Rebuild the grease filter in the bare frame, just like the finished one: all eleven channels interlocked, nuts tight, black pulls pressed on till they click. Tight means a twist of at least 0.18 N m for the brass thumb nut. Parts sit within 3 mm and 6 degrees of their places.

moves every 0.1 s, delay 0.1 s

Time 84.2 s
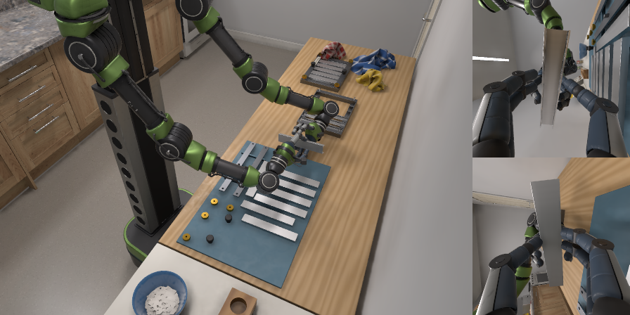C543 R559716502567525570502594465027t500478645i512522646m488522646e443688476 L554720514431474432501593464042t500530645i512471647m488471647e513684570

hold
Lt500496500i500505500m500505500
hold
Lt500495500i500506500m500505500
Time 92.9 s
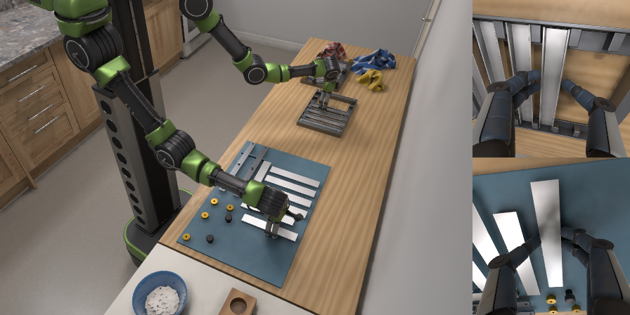C543 R529747430500600500456500410029t500476646i512522647m488522647e446680457 L604747610494599488546513588032t500525645i512475647m488475647e513684587

Rt500516494i500488496m500488496 Lt500501501m500499500
hold
Rt500515494i500487496m500487496
Rt500515495
hold
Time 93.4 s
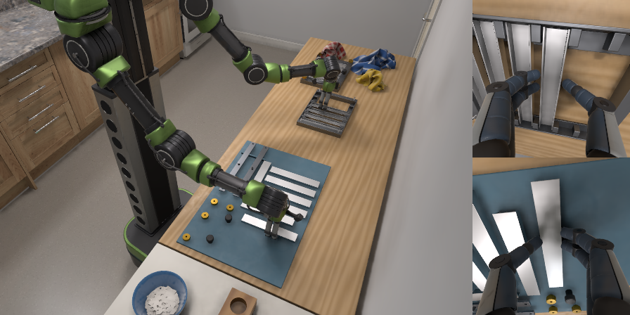C543 R529747430500600500456500410026t500478645i512522646m488522646e446680457 L604747610494599488546513588034t500526645i512475647m488475647e513684587

hold
R499498500 L498498500
R499495500 L498495500i500498500
R499489500 L498490499
R499482502 L498484498t500503500i500496500m500497500
R501474507502500497500 L496477494497502501500
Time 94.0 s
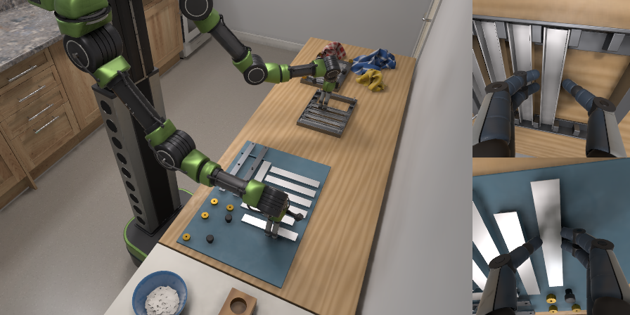C543 R529746430500600500456500410026t500478645i512522646m488522646e446680457 L604746610494599488546513588035t500526645i512473647m488475647e513684587

R503467514505500495500 L492470487493503503500t500503500i500498500m500497500
R508465526508500490500 L486467476486505506500
R512465538512499486500 L480466465480507509500t500501500
R516470550516499482500 L474470455473510512500
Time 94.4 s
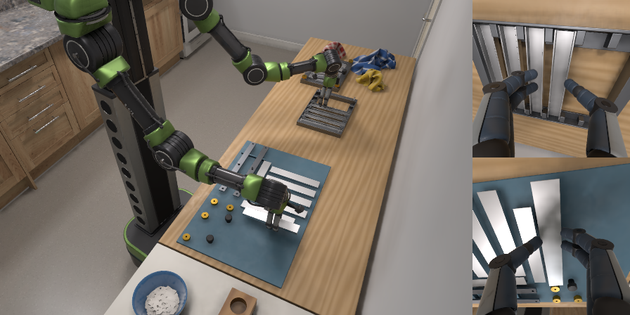C543 R530738433504600503456505410026t500478645i512522646m488522646e444682459 L602739606492598482547519586041t500529646i512471647m488472647e512685587

R520475558519498479500 L471474447469512514500
R522481563520498477500 L468481442466513515500
R523485566521498476500 L467486439464513516500
R523486567522499475500 L466491438463513516500
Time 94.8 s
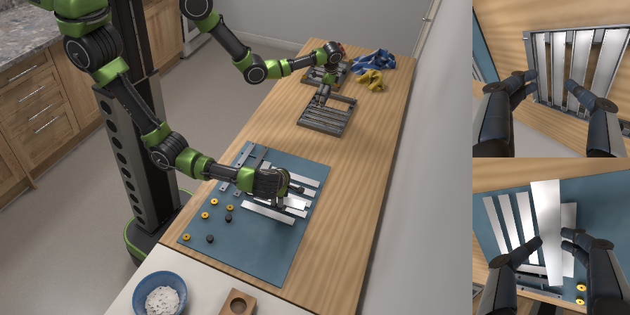C543 R537729450524595521461529413026t500478645i512522646m488522646e440687464 L594731591476587457551549570042t500530646i512471647m488471647e513684588

R523486568522499475500 L466494437463513516500
R524485568522499475500 L466495437463513516500
R524483567522499475500 L466495436463513516500
R524483567522499475500 L466493436463513516500
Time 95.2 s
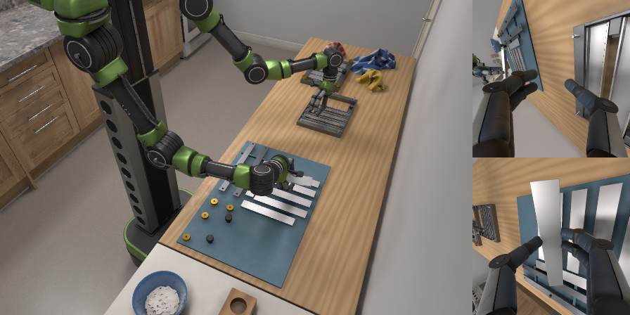C543 R545725472546578541474557422026t500478645i512522646m488522646e435691470 L583728571456560433548579538042t500530646i512471647m488471647e514684587

R524483567522499475500 L466490436463513516500
R524483567521499475500 L466488435464513516500
R523483566521499475500 L466488436464512516500
R522484560519500477500 L468489440467511515500
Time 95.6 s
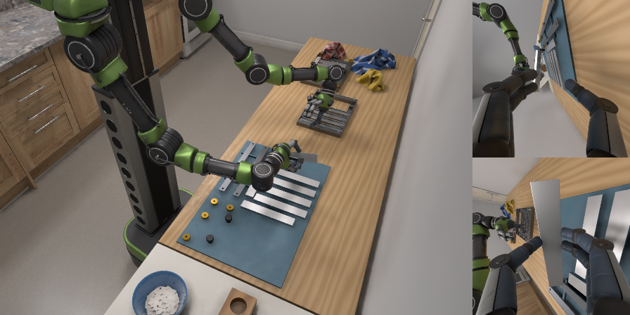C543 R553719494563552557493577437026t500478645i512522646m488522646e435692475 L573725551438523425536593498042t500530646i512471647m488471647e516683584

R519486552517500480500 L472490448471509513500
R514489540513500485500 L478491460478507510500
R509491528509500490500 L484494472485505507500
R504494516506500494500 L490496484
